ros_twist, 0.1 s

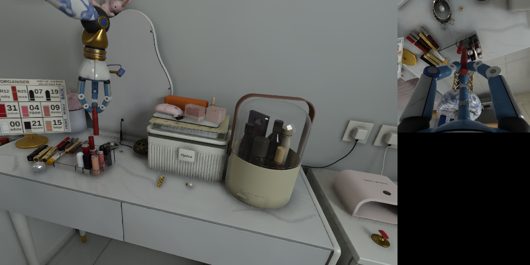R 535 94 208, -10 3 -99, -32 -95 0, 13, tips 0 -15 147, 12 7 147, -12 7 147. Base. Camera 337 -591 419, 65 66 -39, 74 -67 9

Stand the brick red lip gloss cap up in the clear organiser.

twist: {linear: {x: 0.000, y: 0.000, z: 0.000}, angular: {x: 0.01, y: -0.09, z: 0.00}}
gripper: {position: 0.000}
thumb: {thumb_x: 0.000, thumb_y: 0.000, thumb_z: 0.000}
index: {index_x: 0.000, index_y: 0.000, index_z: 0.000}
middle: {middle_x: 0.000, middle_y: 0.000, middle_z: 0.000}
cmd_vel: {linear: {x: 0.000, y: 0.000}, angular: {z: 0.00}}
